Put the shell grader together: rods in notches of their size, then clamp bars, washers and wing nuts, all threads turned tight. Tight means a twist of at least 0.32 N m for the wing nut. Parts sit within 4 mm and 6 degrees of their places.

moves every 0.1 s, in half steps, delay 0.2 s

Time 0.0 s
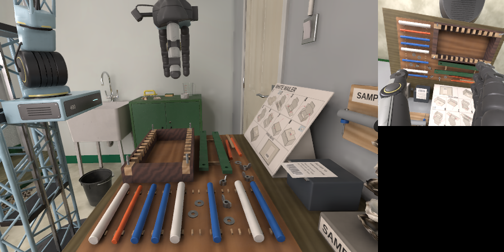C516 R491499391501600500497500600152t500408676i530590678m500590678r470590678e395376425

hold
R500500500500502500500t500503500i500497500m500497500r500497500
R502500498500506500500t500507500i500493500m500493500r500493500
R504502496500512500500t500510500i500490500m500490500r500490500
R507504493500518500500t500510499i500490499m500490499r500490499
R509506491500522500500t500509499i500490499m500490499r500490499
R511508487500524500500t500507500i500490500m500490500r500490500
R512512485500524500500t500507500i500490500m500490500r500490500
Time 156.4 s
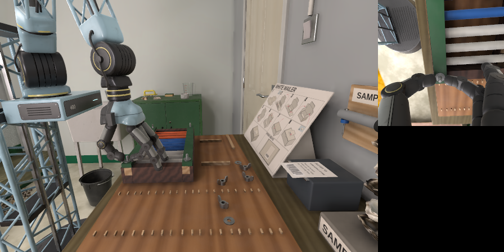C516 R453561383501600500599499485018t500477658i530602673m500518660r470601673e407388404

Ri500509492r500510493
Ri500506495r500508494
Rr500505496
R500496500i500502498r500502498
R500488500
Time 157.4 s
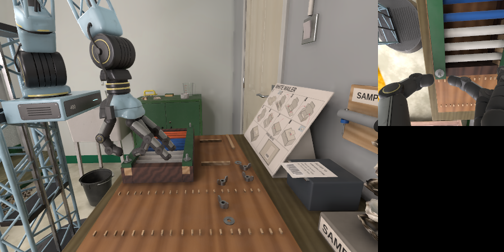C516 R453555382501600499599499485028t500473658i530624657m500525660r470624657e403385407

R597484429
R606512422
R610528420
R608540420e569572434
R606546422e568578436
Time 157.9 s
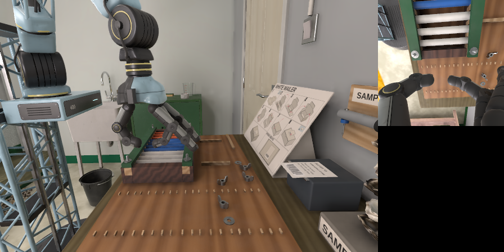C516 R473546368500600500599500485028t500473658i530624657m500525660r470624657e408389402

R605550425
R605552425
R601550427
R593548430
R575538446
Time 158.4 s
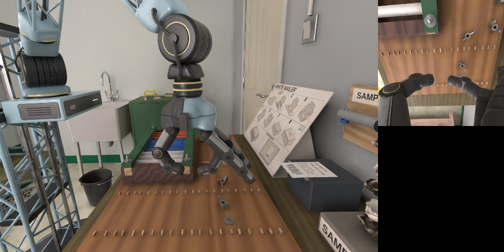C516 R501557349500600500599500485028t500473658i530624657m500525660r470624657e426410386

R551524464
R524510483
hold
R500502500498498498500
hold
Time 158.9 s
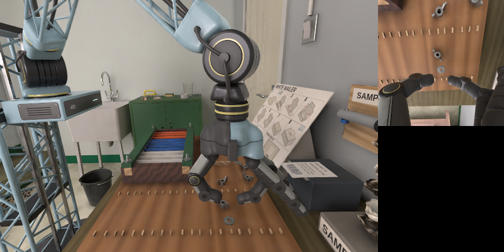C516 R518565337500600500599500485028t500473658i530624657m500525660r470624657e437426380

hold
R500510500
R500526500
R500542500
R500552500
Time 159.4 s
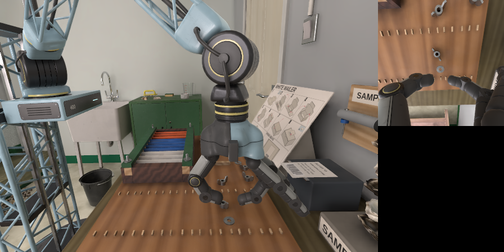C516 R518566337501600499599499485028t500473658i530624657m500525660r470624657e437426380

R500544500
R500530500
R500512500
hold
hold
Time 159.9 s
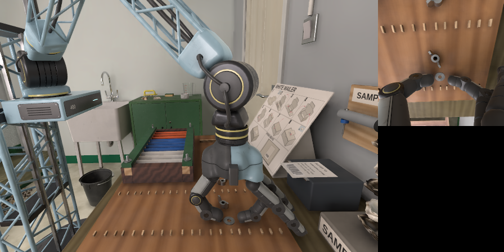C516 R518576337500600499599499485028t500473658i530624657m500525660r470624657e440433378

Rt500501500m500499500
Rt500504500m500496500
Rt500505500m500495500
Rm500495500
Rt500504500m500495500
Rm500495500
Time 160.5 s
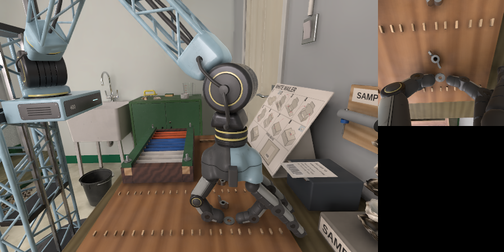C516 R518577337501600499599499485021t500476658i530624657m500521660r470624657e440433378

Rt500503500m500495500
Rt500504500m500495500
Rt500500499i500499501m500498499r500499501
Rt500503498i500496504m500494497r500493506
Ri500493506
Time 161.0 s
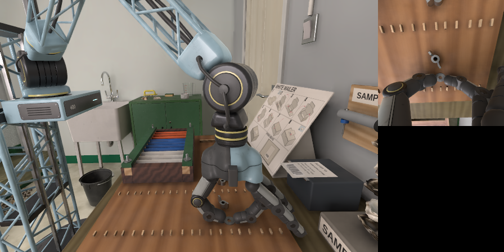C516 R518577337501600499599499485014t500479659i530624657m500516661r470624657e440433378

Ri500492506r500492506
Ri500492506r500492506
Ri500492506r500492506
Ri500492505r500492506
Ri500492505r500492506
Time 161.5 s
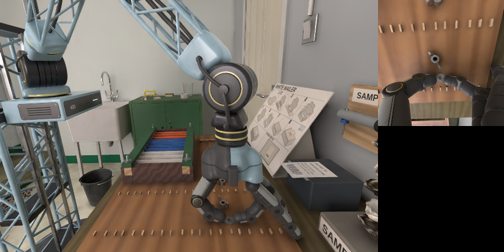C516 R518577337501600499599499486014t500479658i530615664m500516660r470617663e440433378

R498498500i500492505r500492505
R496492500
R496474502i500492505r500492505
R496452502i500492505r500492505
R498438518i500493504r500492505
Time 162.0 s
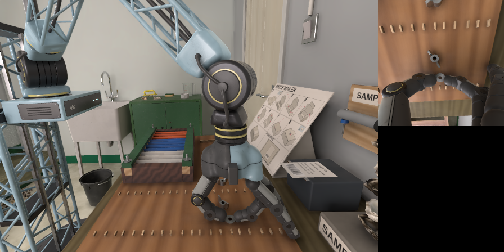C516 R518575337502600499599498485014t500479658i530609668m500516660r470610668e440432378

R496438541
R494448575e484444540
R489462606e487440550
R483472626
R484476634
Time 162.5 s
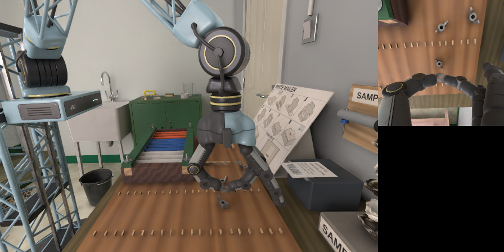C516 R517562348501600499599499485014t500479658i530601673m500516660r470602673e436421384

R484478634
R484480634
R486480636
R484480636
R484480634
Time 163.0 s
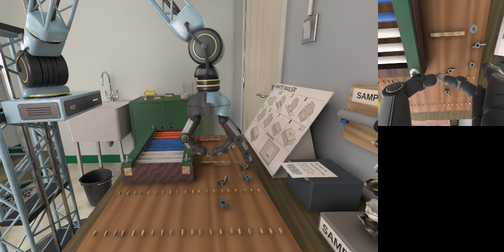C516 R512556382501600499599499485014t500479658i530601673m500516660r470601673e434406402

R484480634
R486482634
R484482634e490474561
R484484634
R484484634
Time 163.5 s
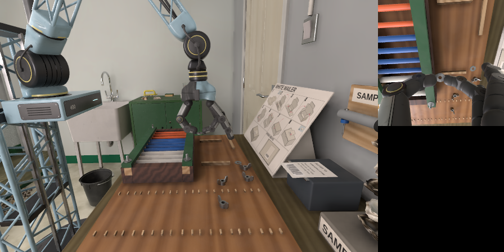C516 R507551416501600499599499485014t500479658i530601673m500516660r470601673e432396421

R484486636
R484486636
R484490628
R486494616
R489498590
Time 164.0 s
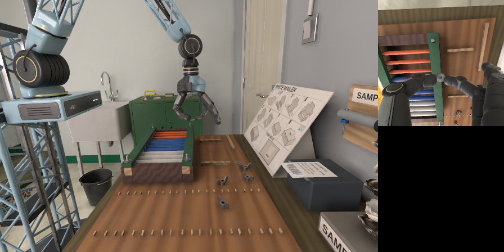C516 R503548451501600499599499485014t500479658i530601673m500516660r470601673e429390439

R494500559
R497500528
R499502508502498500500
hold
R500500498
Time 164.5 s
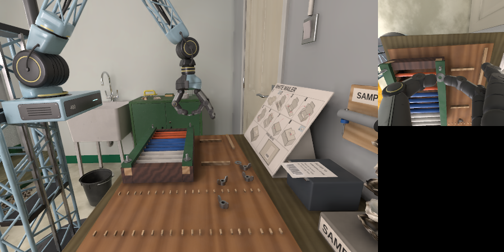C516 R500547468501600499599499485014t500479658i530601673m500516660r470601673e429389449

R500500500
R500508500
R500518500
R500532500
R500538500
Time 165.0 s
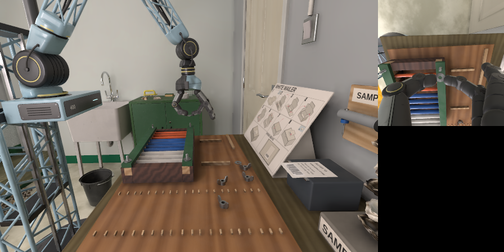C516 R500548468501600500599499486014t500479658i530601673m500516660r470601673e429390449

R498536500
R498528500
R500518500
R500512500
hold
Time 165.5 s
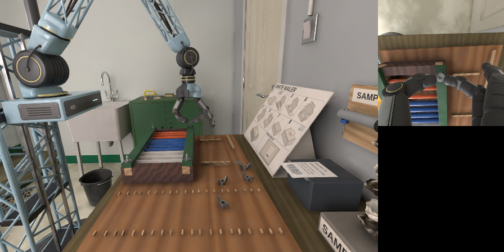C516 R500557468501600500599499486014t500479658i530601673m500516660r470601673e435394449

hold
hold
hold
R500506500
R500510500m500496498r500499500
R500514500t500501499m500498499
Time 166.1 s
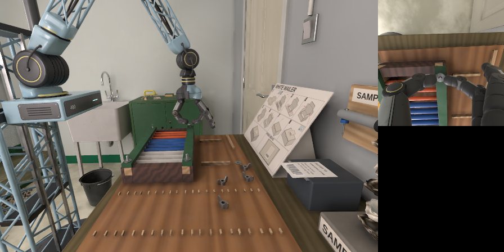C516 R500558468501600500599499486014t500479658i530601673m500516660r470601673e436394450

R500512500t500499500m500501500r500501500
Rr500501500
R500502500t500498500m500502500
Rt500497500i500509495m500505500r500508495
Rt500494500i500514491m500507500r500514491
